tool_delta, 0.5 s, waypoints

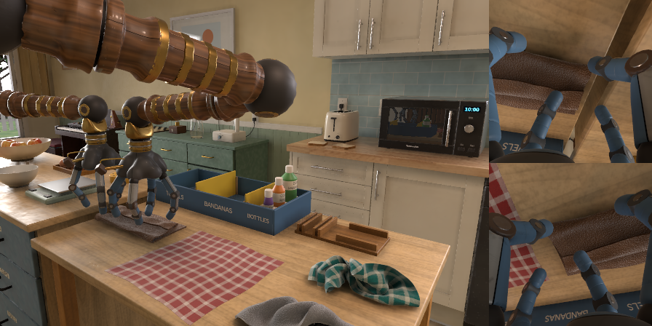R -280 361 941, 0 100 1, 12 -1 99, 45, tips 0 -45 179, 85 0 179, 0 20 179, -69 0 179. L -447 361 1055, 0 100 0, -92 0 -38, 56, tips 0 45 179, 85 0 179, 0 -31 182, -69 0 179. Base. Camera 437, 0 23 97, 100 0 0

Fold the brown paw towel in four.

R493501521495500491500t500500500i500500500m500500500r499500500 L492495521505500509489t500500500i500500500m500510497r499500500 B500500500
